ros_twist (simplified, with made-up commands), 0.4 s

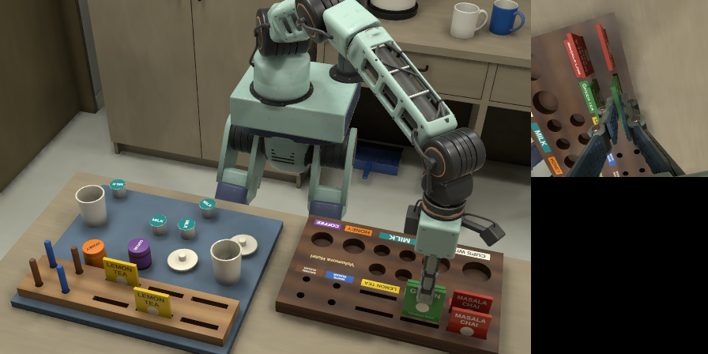R 539 396 114, -1 1 -100, 100 -1 -1, 6. Base. Camera 1372 365 965, -76 -23 -61, -29 96 0

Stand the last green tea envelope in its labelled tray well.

twist: {linear: {x: -0.001, y: 0.000, z: -0.016}, angular: {x: 0.00, y: 0.00, z: 0.00}}
gripper: {position: 0.007}
cmd_vel: {linear: {x: 0.000, y: 0.000}, angular: {z: 0.000}}
